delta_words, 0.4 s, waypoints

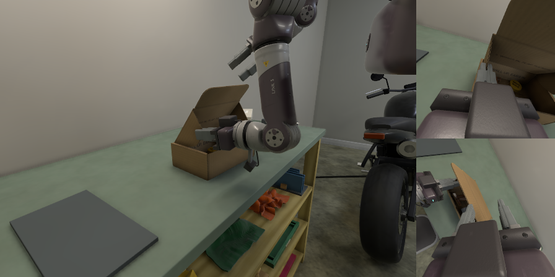R 90 -9 669, -77 64 3, -41 -53 74, 55. L -23 160 560, -77 14 62, 62 -7 78, 2. Base. Camera 285, -1 30 96, 100 2 0

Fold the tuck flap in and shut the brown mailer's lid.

R left 77 down 25 near 36 tipaway 5 ccw 10 tipright 7 L left 1 tipaway 0 open 1 B500500500
